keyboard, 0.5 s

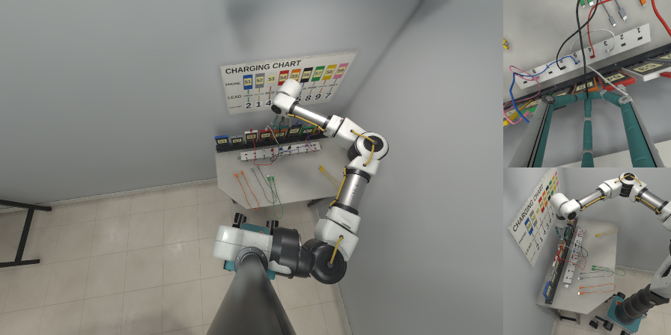R 156 893 585, 2 100 7, -75 -4 66, 1, tips 0 -5 201, 7 4 200, -5 5 201. Base. Camera 1078, 0 93 36, 100 0 0

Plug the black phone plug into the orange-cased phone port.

> a1 r1 w7 x1
